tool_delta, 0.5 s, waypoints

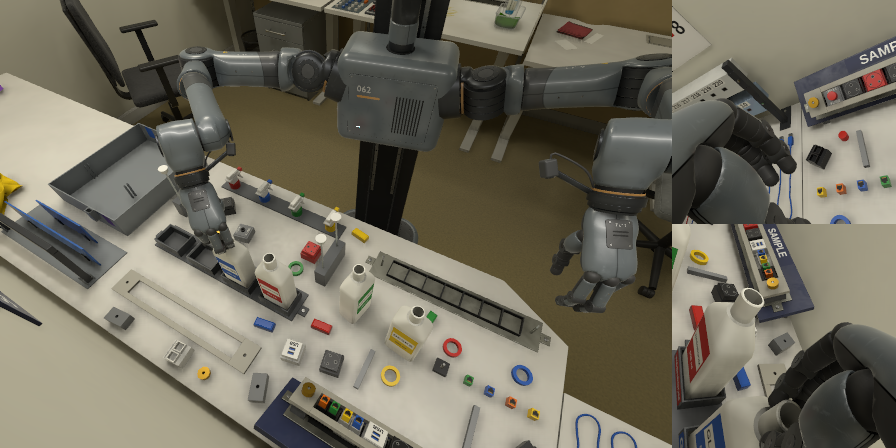R -247 598 417, 1 100 0, 35 0 -94, 17, tips 17 28 123, 25 62 124, 6 62 124, -13 42 56. L 365 482 247, 0 100 0, 8 0 100, 38, tips 17 -19 124, 26 -74 125, 6 -74 124, -13 -40 66. Base. Camera 794, 0 79 61, 100 0 0

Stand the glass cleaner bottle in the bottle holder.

R500500505500499501507t500497500i500503500m500504500r500500500 L500498500500500500500t499500500i500500500m500500500r500499499 B500500500
